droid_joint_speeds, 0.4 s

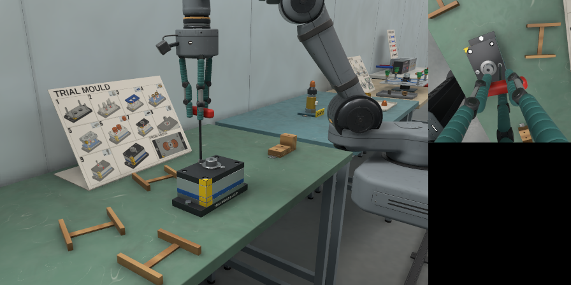R joints -31 -2 22 66 -36 112 63, 505 288 224, 0 1 -100, 91 41 0, 29. Torso joints 696. Base. Camera -65 922 411, 60 -74 -30, -77 -63 -1

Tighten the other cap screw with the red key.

[-0.27, 0.38, 0.04, -0.06, -0.05, 0.04, 1.92, 0.84, 0.000, 0.000, 0.000, 0.000]
